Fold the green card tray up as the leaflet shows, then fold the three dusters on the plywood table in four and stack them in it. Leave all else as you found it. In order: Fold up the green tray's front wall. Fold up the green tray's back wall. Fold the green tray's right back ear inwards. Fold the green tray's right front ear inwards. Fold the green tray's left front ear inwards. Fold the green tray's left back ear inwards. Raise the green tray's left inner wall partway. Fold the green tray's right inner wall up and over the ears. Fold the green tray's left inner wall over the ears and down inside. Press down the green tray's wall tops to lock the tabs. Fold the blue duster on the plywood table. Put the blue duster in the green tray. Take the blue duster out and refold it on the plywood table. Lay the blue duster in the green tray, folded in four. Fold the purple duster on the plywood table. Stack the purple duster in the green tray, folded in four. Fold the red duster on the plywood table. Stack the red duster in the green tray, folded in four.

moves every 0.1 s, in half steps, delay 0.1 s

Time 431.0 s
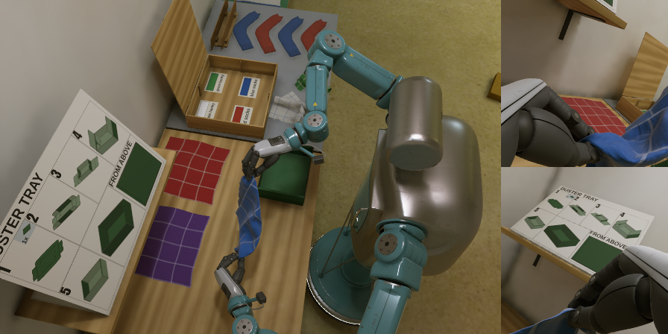C558 R499722380451576458418443492000t514541625i521552626m506549626e556695475 L490766337533538586592507461000t512460625i521455624m506451626e559732258

hold
hold
L503504497501500499500t506472487i498514493m499509494
L506506494503500497500t504490495i499497499m498496498
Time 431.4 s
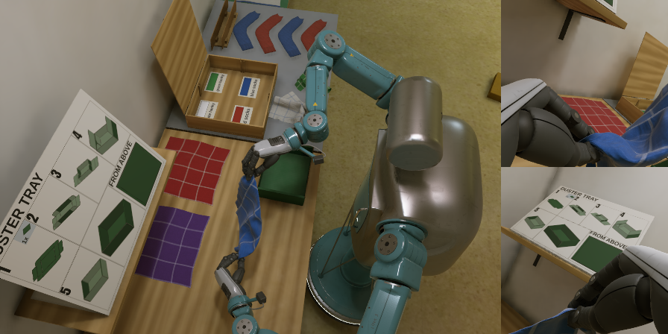C558 R499722380451576458418443492000t514541625i521552626m506549626e556695475 L490766337533538586592507461000t512460625i521455624m506451626e559732258

L504508493504500496500t503513500i500480503m499478501
L504508493504500496500t504524500i501471502m498476500
L504508493503500494500t504528500i500473500m499480499
L506506494t501517500i500483499m499488499
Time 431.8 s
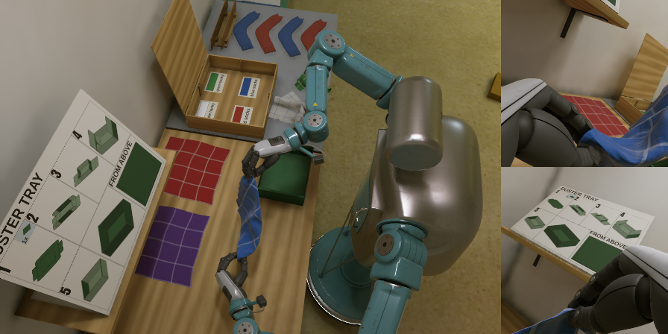C558 R499722380451576458418443492000t514541625i521552626m506549626e556695475 L491767336534535587592505462018t514469625i521438626m505434626e560734257

L506506494503500497500t500506499i500493499
L507508493504500496500t499500500i500498500
L506508492503500494500
L504508493501500496500t500499500
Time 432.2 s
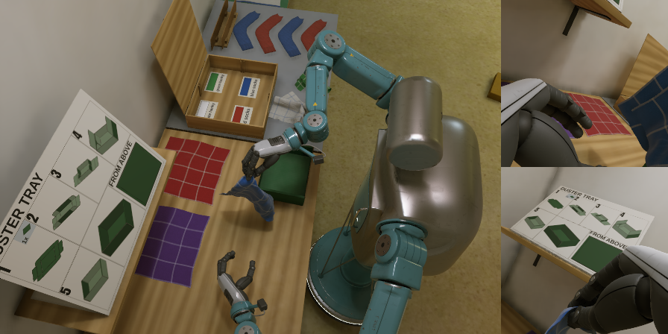C558 R499722380451576458418443492000t514541625i521552626m506549626e556695475 L493768335535532588592503462048t515485624i521422625m504422625e561735257

L506508494503500497500
L506508494504500496500
L504508493
L504506493501500496500
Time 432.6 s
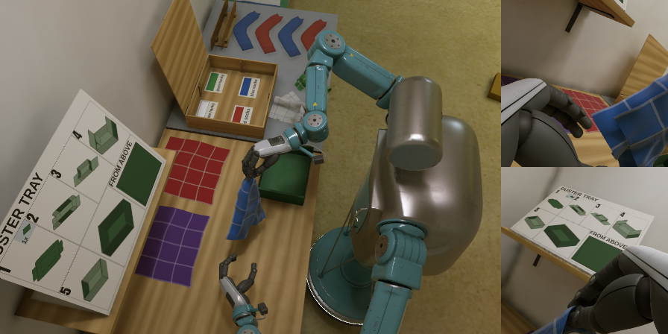C558 R499722380451576458418443492000t514541625i521552626m506549626e556695475 L494770333536529588592501462047t515484624i521422625m504422625e562737257

hold
hold
hold
hold
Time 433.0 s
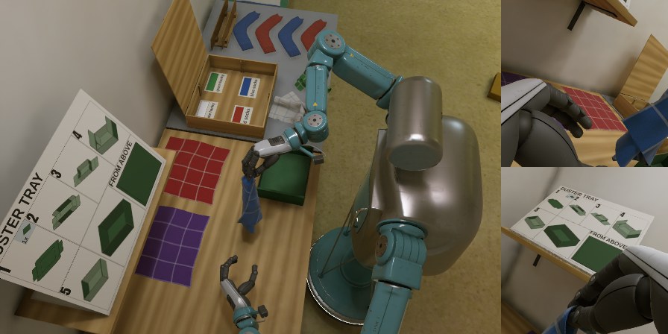C558 R499722380451576458418443492000t514541625i521552626m506549626e556695475 L494771332537528589592500462047t515484624i521422625m504422625e563737257

hold
hold
hold
hold
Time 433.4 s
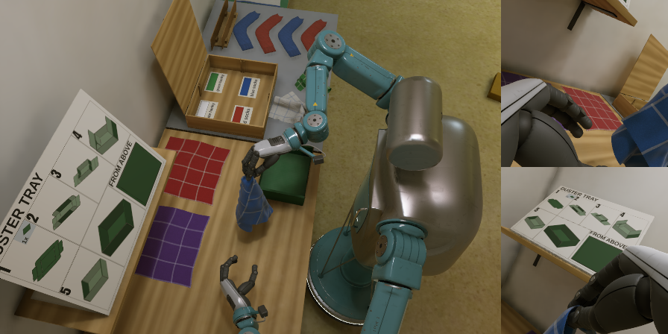C558 R499722380451576458418443492000t514541625i521552626m506549626e556695475 L494771332537528589592500462047t515484624i521422625m504422625e563737257

hold
hold
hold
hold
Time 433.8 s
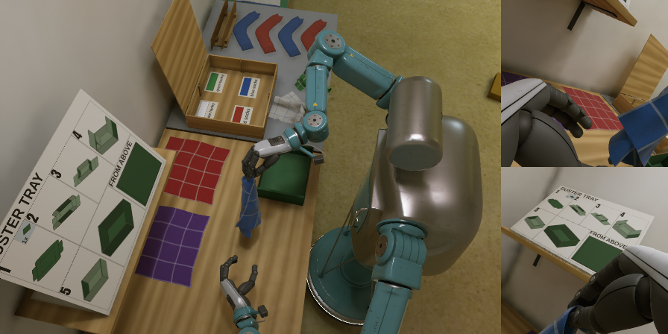C558 R499722380451576458418443492000t514541625i521552626m506549626e556695475 L494770332537528589592500462047t515484624i521422625m504422625e563737257

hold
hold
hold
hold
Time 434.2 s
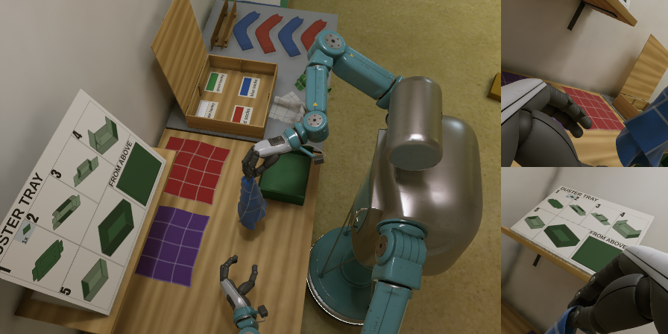C558 R499722380451576458418443492000t514541625i521552626m506549626e556695475 L494770332537528589592500462047t515484624i521422625m504422625e563737257

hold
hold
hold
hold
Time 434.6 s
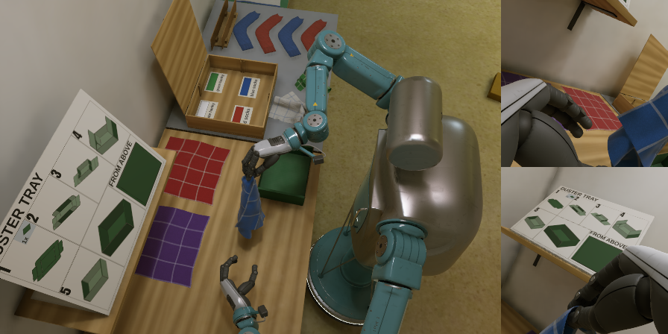C558 R499722380451576458418443492000t514541625i521552626m506549626e556695475 L494770332537528589592500462047t515484624i521422625m504422625e563737257

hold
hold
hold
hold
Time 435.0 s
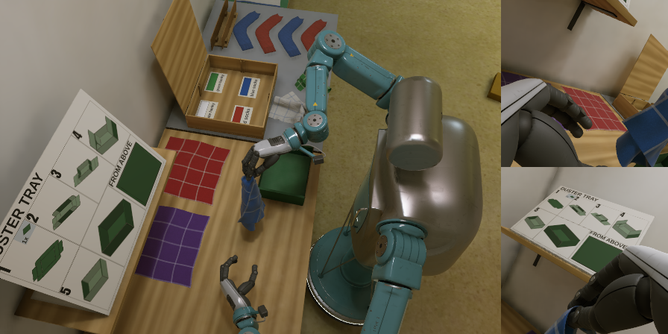C558 R499722380451576458418443492000t514541625i521552626m506549626e556695475 L494770332537528589592500462047t515484624i521422625m504422625e563737257

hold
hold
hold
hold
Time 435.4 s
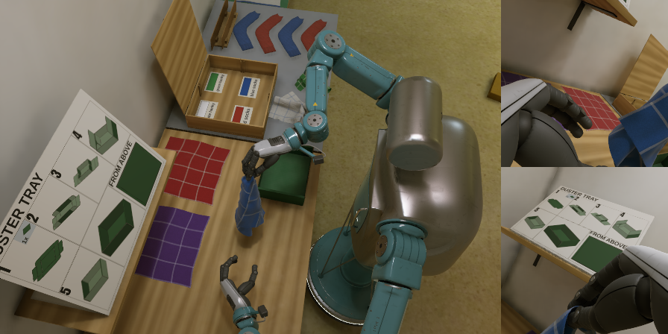C558 R499722380451576458418443492000t514541625i521552626m506549626e556695475 L494770332537528589592500462047t515484624i521422625m504422625e563737257

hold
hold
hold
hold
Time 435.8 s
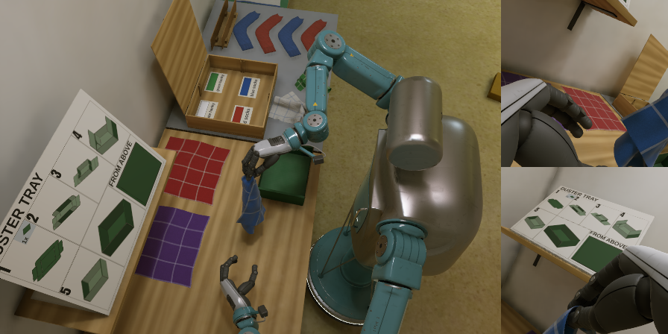C558 R499722380451576458418443492000t514541625i521552626m506549626e556695475 L494770332537528589592500462047t515484624i521422625m504422625e563737257

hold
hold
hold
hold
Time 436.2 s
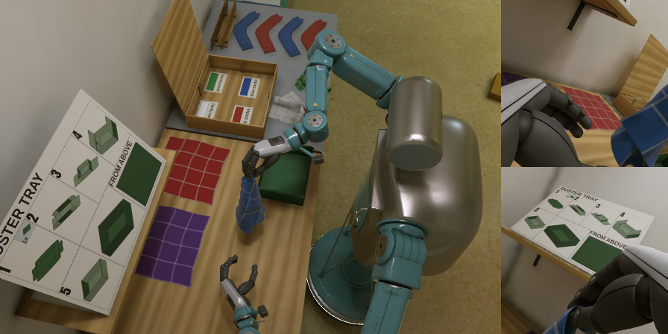C558 R499722380451576458418443492000t514541625i521552626m506549626e556695475 L494770332537528589592500462047t515484624i521422625m504422625e563737257

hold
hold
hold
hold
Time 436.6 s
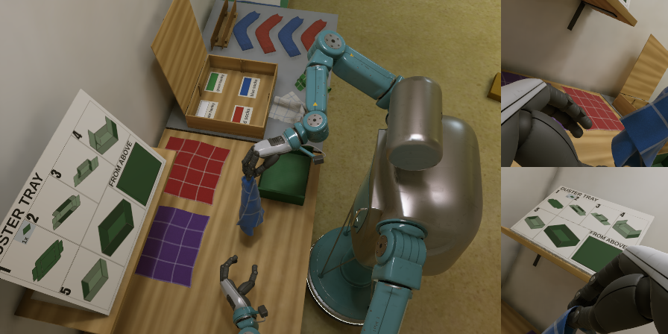C558 R499722380451576458418443492000t514541625i521552626m506549626e556695475 L494770332537528589592500462047t515484624i521422625m504422625e563737257

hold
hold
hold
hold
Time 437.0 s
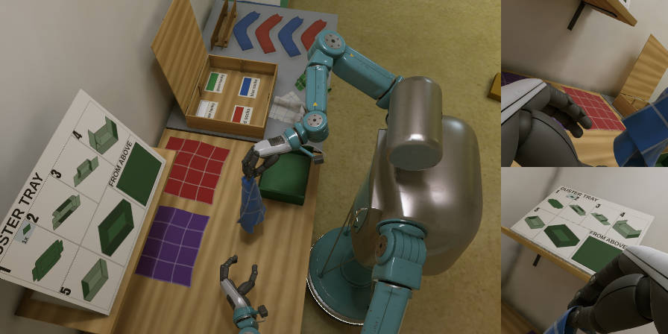C558 R499722380451576458418443492000t514541625i521552626m506549626e556695475 L494770332537528589592500462047t515484624i521422625m504422625e563737257

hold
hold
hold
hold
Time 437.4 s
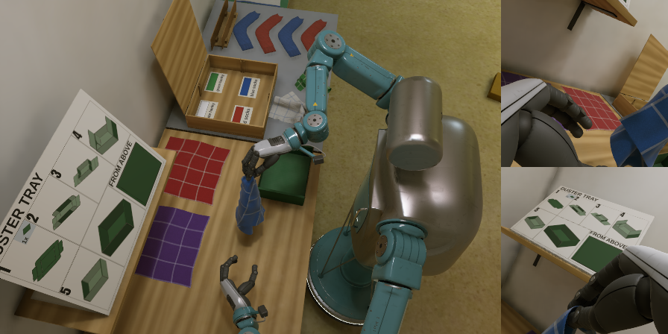C558 R499722380451576458418443492000t514541625i521552626m506549626e556695475 L494770332537528589592500462047t515484624i521422625m504422625e563737257

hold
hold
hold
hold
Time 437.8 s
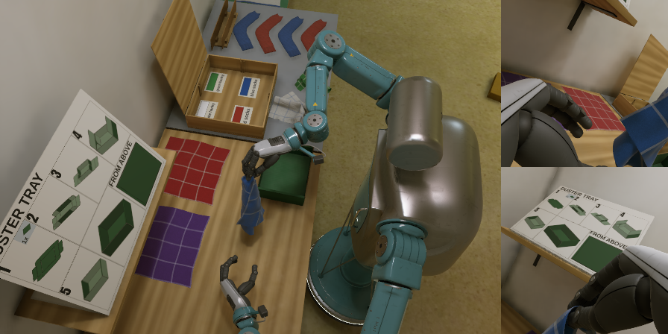C558 R499722380451576458418443492000t514541625i521552626m506549626e556695475 L494770332537528589592500462047t515484624i521422625m504422625e563737257

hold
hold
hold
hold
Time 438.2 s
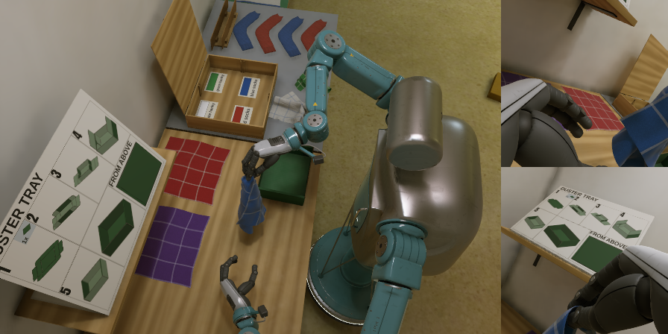C558 R499722380451576458418443492000t514541625i521552626m506549626e556695475 L494770332537528589592500462047t515484624i521422625m504422625e563737257

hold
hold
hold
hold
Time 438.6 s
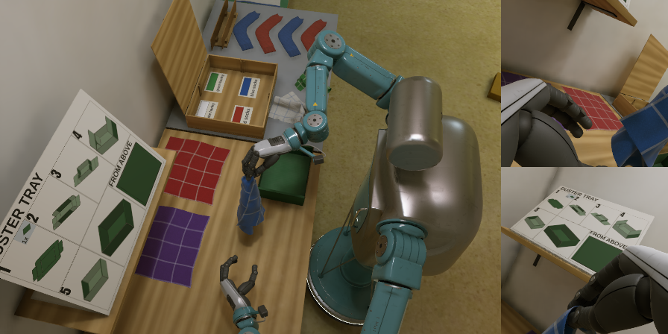C558 R499722380451576458418443492000t514541625i521552626m506549626e556695475 L494770332537528589592500462047t515484624i521422625m504422625e563737257

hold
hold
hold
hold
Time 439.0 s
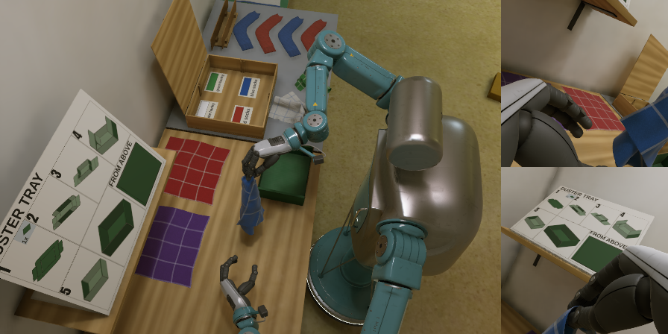C558 R499722380451576458418443492000t514541625i521552626m506549626e556695475 L494770332537528589592500462047t515484624i521422625m504422625e563737257

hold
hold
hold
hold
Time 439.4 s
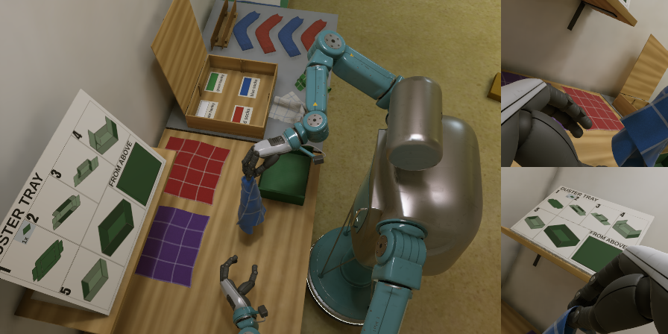C558 R499722380451576458418443492000t514541625i521552626m506549626e556695475 L494770332537528589592500462047t515484624i521422625m504422625e563737257

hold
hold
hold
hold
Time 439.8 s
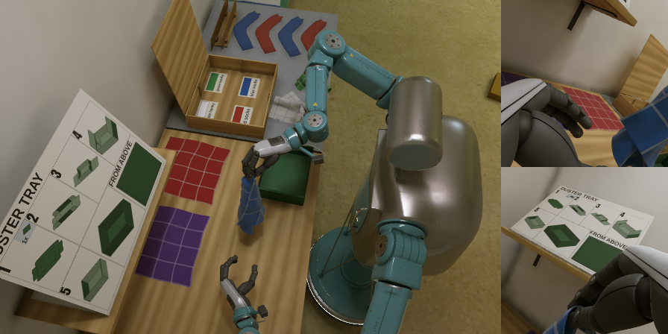C558 R499722380451576458418443492000t514541625i521552626m506549626e556695475 L494770332537528589592500462047t515484624i521422625m504422625e563737257

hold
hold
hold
R497500500499492501500 L500500506500502500500t500498500i500502500m500502500e499514504
R496500501499482501500 L500498511t500495500i500505500m500505500e497518506
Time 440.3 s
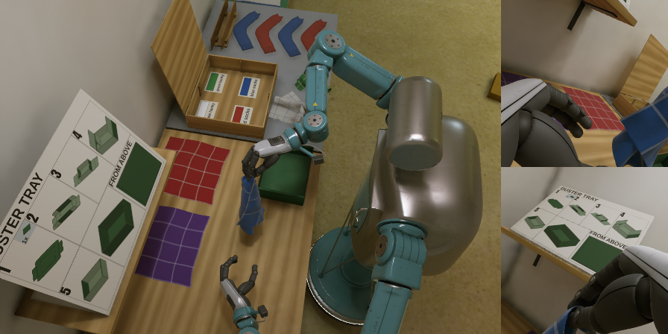C558 R499722380451576458418443492000t514541625i521552626m506549626e556695475 L494770332537528589592500462047t515484624i521422625m504422625e563737257

R493500504500478500500 L500498514503502500500e501516504
R493500504500478500500 L499496513t500498500i500501500m500501500e497514506
R494500503500478500500 L499496513500502500500t500490499i500506499m500503499e497514506
R494500503500480500500 L499496513500502500500t500501500i500501500m500501500e497514506
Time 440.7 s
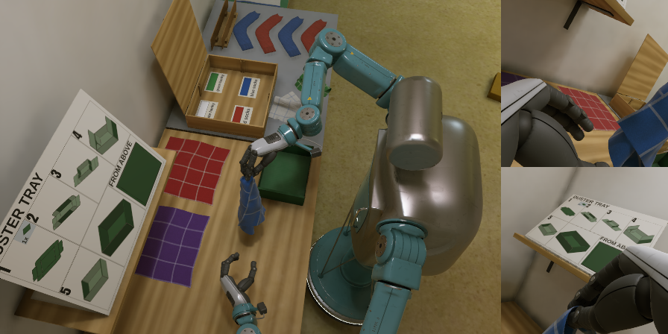C558 R498722380457576451421442481000t514541625i521552626m506550626e558697479 L494770335538527588592500460038t515480624i521426625m504427625e562741258

R494500503500480500500 L500496514501502499500t500494499i500505499m500504499e497514506
R493500501500478500500 L500498514501502499500t500503501i500498501m500500501e497514506
R493500501500478500500 L500496511500502500500e497514506
R494500503500480500500 L500496511500502500500
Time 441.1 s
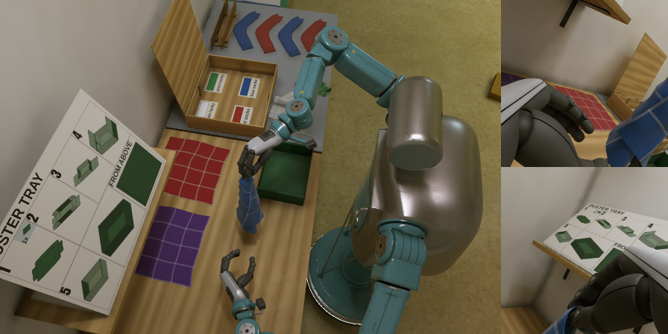C558 R497722380465576445424443469000t514541625i521552626m506550626e560697482 L494769338540527588591500459031t515476624i521430625m504429625e562744259

R494498503500480500500 L499498513500502500500m500499500
R494500503500478500500 L499498513500502500500e494516508
R493500501499478499500 L499498513500502500500e497518508
R493500501500478500500 L501496513501502499500e497516508
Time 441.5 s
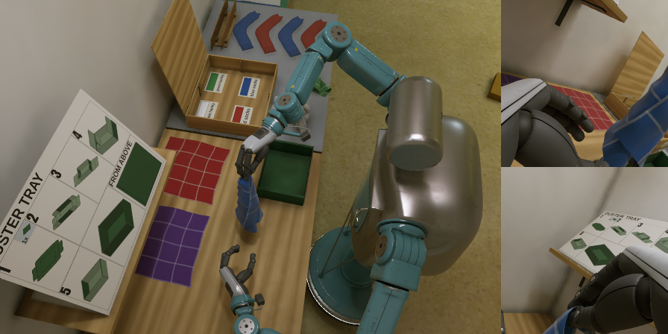C558 R496722381474576441430443457000t514541625i521552626m506550626e562693482 L494769340541527587591500457036t515479625i521427626m504427626e561746261

R493500501500478500500 L501496513503502500500e497514508
R494500500500480500500 L500498511501502501500e494514508
R493500501500480500500 L499498513500502500500e493510507
R493500501500480500500 L499496513
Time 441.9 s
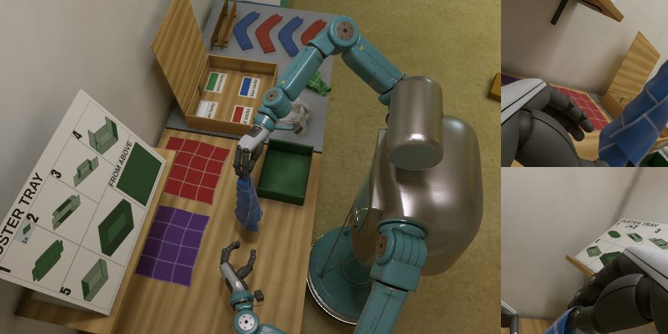C558 R495722381483576437438442447000t514541625i521552626m506550626e563683477 L494768343542526587590500456036t515479625i521427626m504427626e561749262

R494498503500478500500 L500496514500502500500
R496500501501478499500 L500496514500504500500
R493500501501480499500 L499496513
R492500500500480500500e480518483 L499496513501502499500
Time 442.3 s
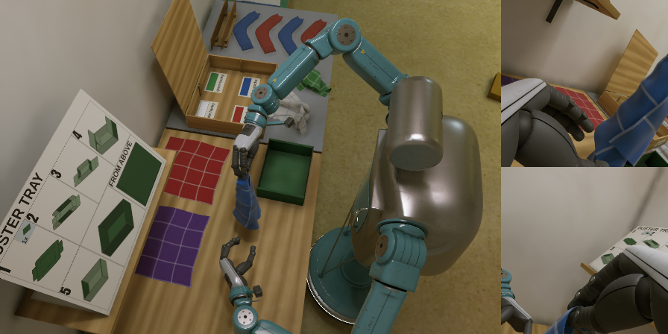C558 R494722381494576435447443438000t514541625i521551626m506550626e562679469 L494767346544526586589500454036t515479625i521427626m504427626e559751264

R494500500500478500500 L501498513
R493502501500478500500e477530489 L499498513500502500500
R494500500500480500500 L499496513501502501500
R494500500500480500500e479534490 L500496511
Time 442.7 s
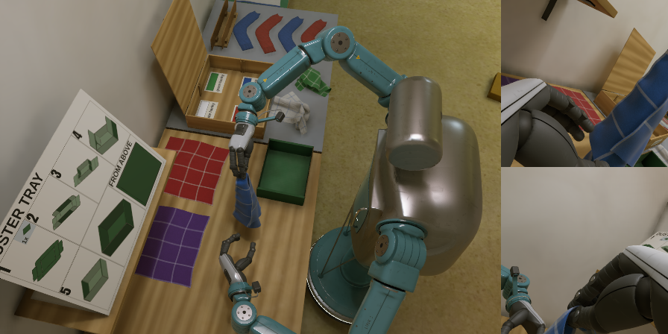C558 R493722382504576435457443430000t514541625i521551626m506550626e558683466 L494767349546525585588499453036t515479625i521427626m504427626e558752265

R496500501 L501498507500502500500
hold
hold
hold
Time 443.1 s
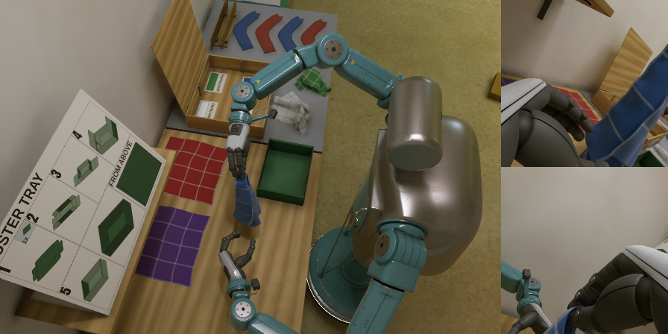C558 R493722382510576436463443426000t514541625i521551626m506550626e555687465 L494766350547525585588500452036t515479625i521427626m504427626e557752266

hold
hold
hold
hold
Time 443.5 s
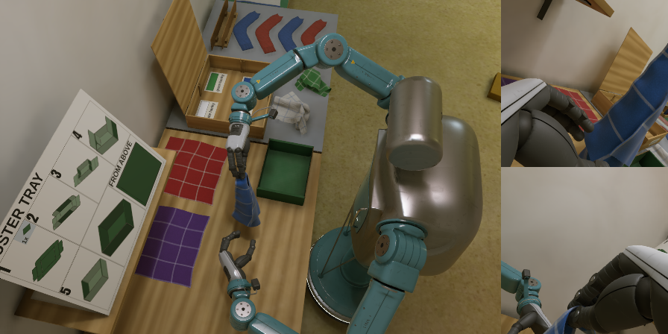C558 R493722382509576436463443427000t514541625i521551626m506550626e555687465 L494766350547525585588500452036t515479625i521427626m504427626e557752266

R499498499
hold
hold
hold
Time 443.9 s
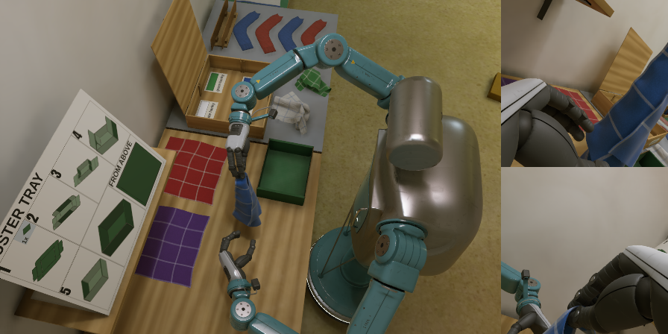C558 R492722382509576436463443427000t514541625i521551626m506550626e555687464 L494766350547525585588500452036t515479625i521427626m504427626e557752266

hold
hold
hold
hold
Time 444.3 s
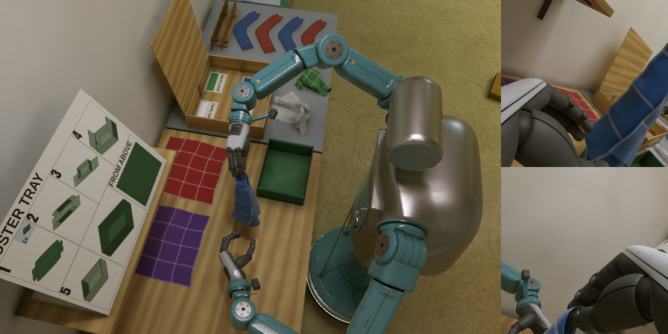C558 R492722382509576436463443427000t514541625i521551626m506550626e555687464 L494766350547525585588500452036t515479625i521427626m504427626e557752266

hold
hold
L501500513501496499500t500497500i500503500m500502500
L506502525501492499500t500494500i500506500m500506500
L509502531501492499500t500498500i500501500m500501500
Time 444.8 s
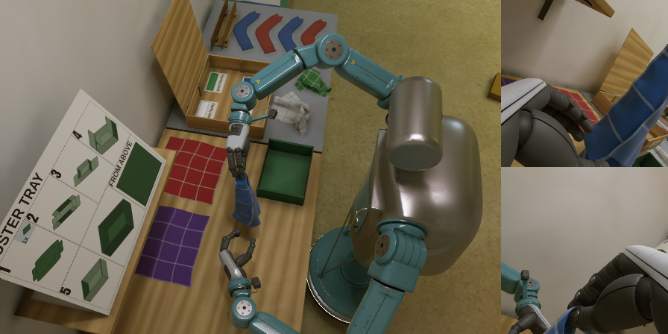C558 R492722381509576436463443427000t514541625i521551626m506550626e555687464 L494766352545524586589500453034t515477625i521429626m504428626e557752266

L509500531501492499500t500492498i500505499m500503499
L509502531503492500500t500498500i500502500m500502500
L509504531503492500500t500494499i500505499m500503499
L510504530500496500500t501491498i500507498m500504499
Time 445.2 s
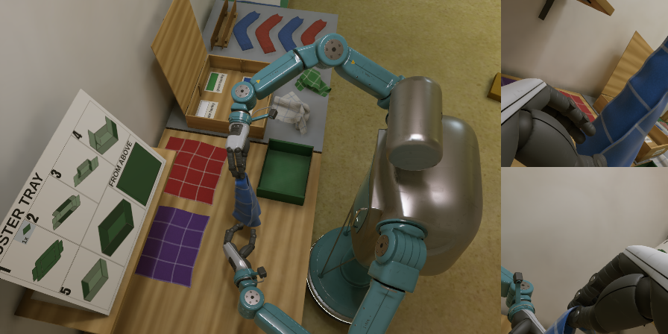C558 R492722382509576436463443427000t514541625i521551626m506550626e555687464 L496766359540523589591500459024t515472624i521433625m504432625e558753266

L511506528t500502500i500499500m500501500
L511506528i500497501
L513508527
L507504516
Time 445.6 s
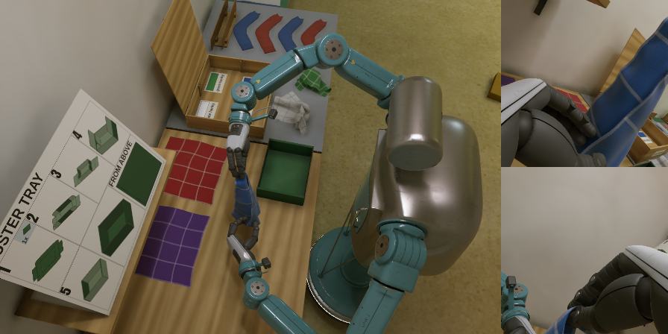C558 R492722382509576436463443427000t514541625i521551626m506550626e555687464 L499768365539523589591500460022t515471624i521434625m504434625e558755267

L503502506
hold
hold
hold
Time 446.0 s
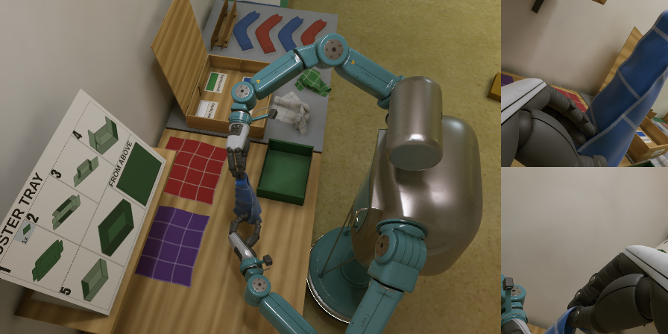C558 R492722382509576436463443427000t514541625i521551626m506550626e555687464 L499768366539523589592500460024t515473624i521433625m504434625e557755267

hold
hold
hold
hold
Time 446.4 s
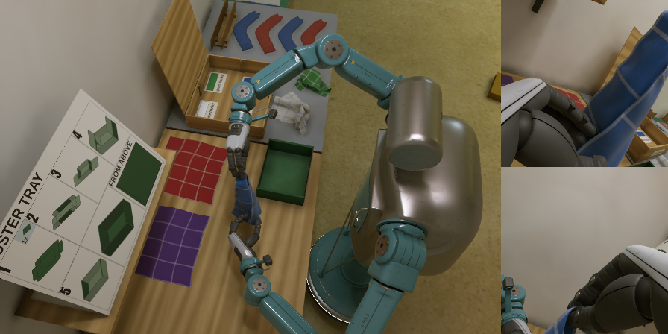C558 R492722382509576436463443427000t514541625i521551626m506550626e555687464 L499768366539523589592500460024t515473624i521433625m504434625e557755267

hold
hold
hold
hold
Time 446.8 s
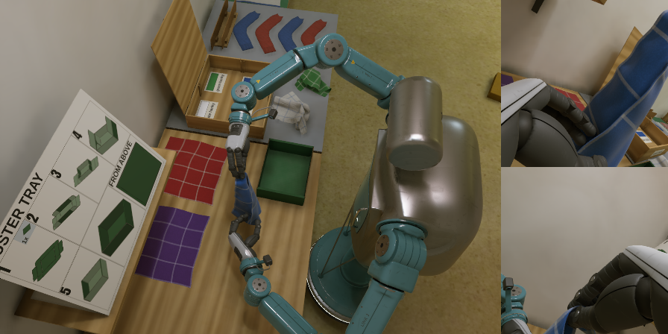C558 R492722382509576436463443427000t514541625i521551626m506550626e555687464 L499768366539523589592500460024t515473624i521433625m504434625e557755267

hold
hold
hold
hold
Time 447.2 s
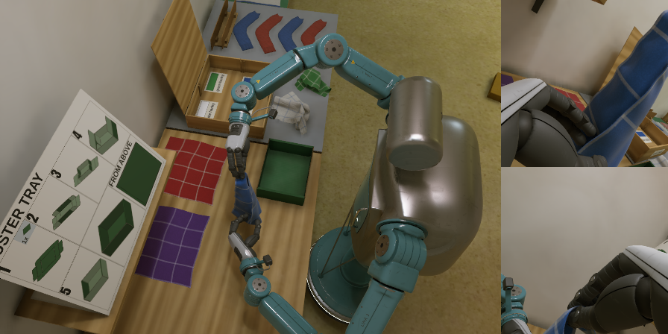C558 R492722382509576436463443427000t514541625i521551626m506550626e555687464 L499768366539523589592500460024t515473624i521433625m504434625e557755267

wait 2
Lt500496500i500505500m500504500
L501500501m500505500
Lt500496500i500506500m500505500
L500500503t500497500i500506500m500505500
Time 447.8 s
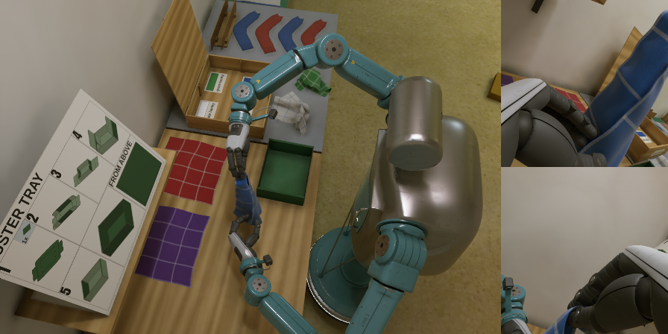C558 R492722382509576436463443427000t514541625i521551626m506550626e555687464 L499768366539523589592500460019t515470624i521437626m504437625e557755267

Lt500497500i500506500m500505500
Lt500497500i500506500m500505500
Lt500497500i500506500m500505500
Lt500497501i500506500m500505500
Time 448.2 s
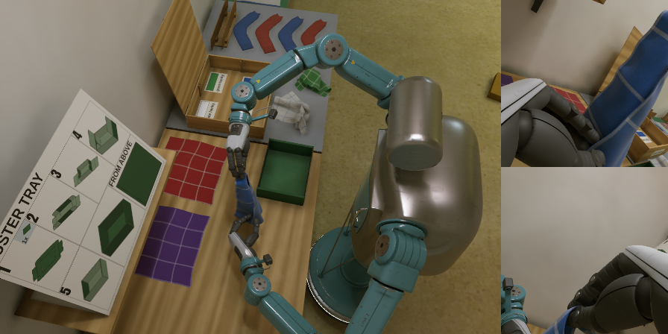C558 R492722382509576436463443427000t514541625i521551626m506550626e555687464 L499768367539523589592500460008t515466624i521444626m504443625e557755267

Lt500496500i500507499m500505500
Lt500496500i500507498m500505500
Lt500494500m500505500
Lm500505500
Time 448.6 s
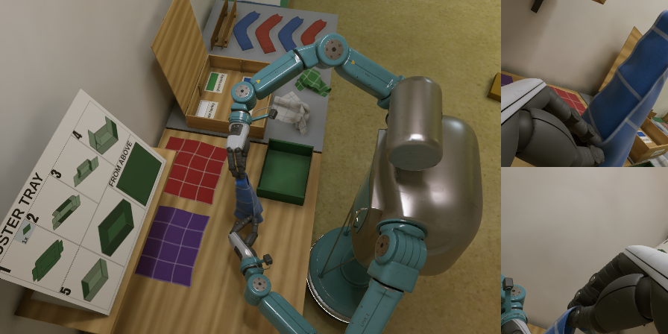C558 R492722382509576436463443427000t514541625i521551626m506550626e555687464 L499768367539523589592500460000t516464625i521451625m504449626e557755267

Lt500493499
Lt500492499
Lt501486495i499508497m500504497
Lt502476490i498515494m501508495
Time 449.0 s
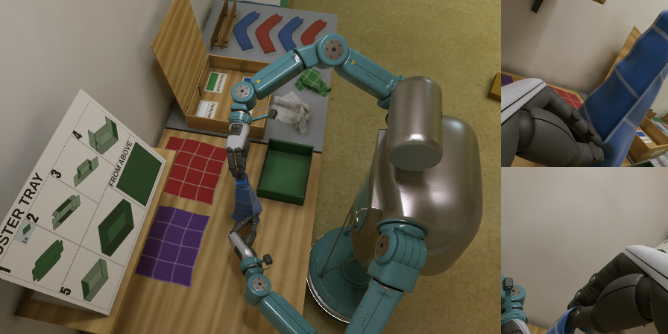C558 R492722382509576436463443427000t514541625i521551626m506550626e555687464 L499768367539523589592500460000t515462626i522450626m504452626e557755267

Lt503468485i497521490m501510494
hold
hold
L501502501
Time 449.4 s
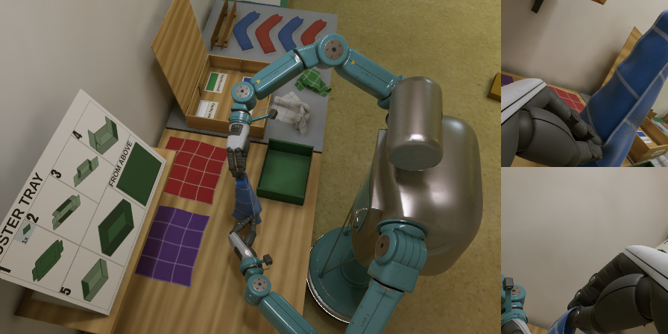C558 R493722381509576436463443427000t514541625i521551626m506550626e555687464 L499768366539523589592500460000t515459625i521451625m506455624e557755267

hold
hold
hold
hold
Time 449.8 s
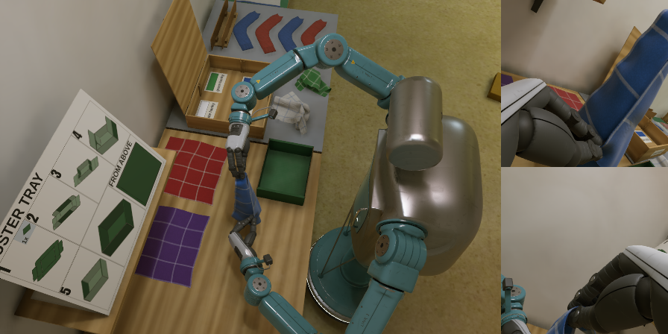C558 R492722381509576436463443427000t514541625i521551626m506550626e555687464 L499768367539523589592500460000t515459625i521451625m506455624e557755267

hold
hold
hold
hold
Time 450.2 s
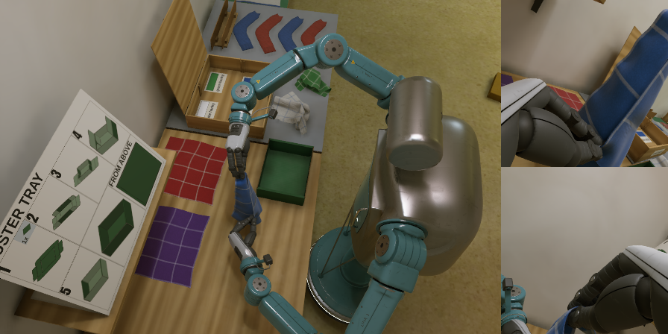C558 R492722382509576436463443427000t514541625i521551626m506550626e555687464 L499768367539523589592500460000t515459625i521451625m506455624e557755267

hold
hold
R506504503503508497500 L500496489499498501500
R513508504504518496500e517488531 L497494477494498503500
R516508504506522494500 L499492473492498503500
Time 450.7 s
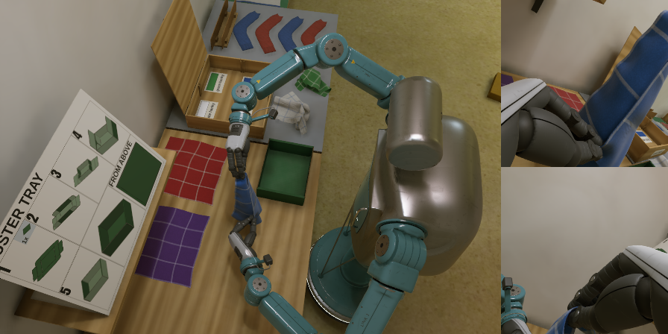C558 R493722382509577436461444427000t514541625i521551626m506550626e556687465 L499768366539524589592500460000t515459625i521451625m506455624e558755267

R514508506507522496500 L497492475492498503500
R513508504507522496500 L496492473494498503500
R513508504507522496500 L497490475494500503500
R513510504507522496500 L499490476492500503500
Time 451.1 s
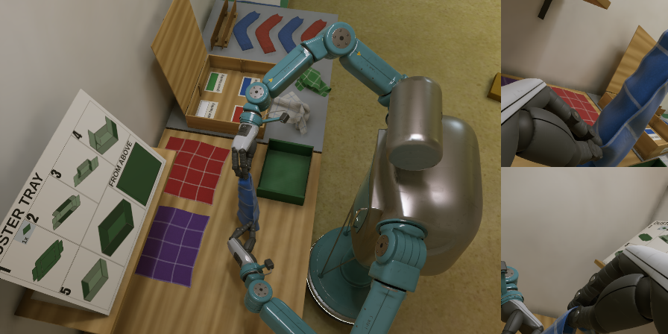C558 R495724383501579439448448432000t514541625i521551626m506550626e561682471 L498767360537529588592500462000t515459625i521451625m506455624e559750263

R513510504507524496500 L499488476492498503500
R513510504506524494500 L499488476493498504500
R513510504506522494500 L499488479493498504500
R513510504506522494500 L499486479492498503500e501462487
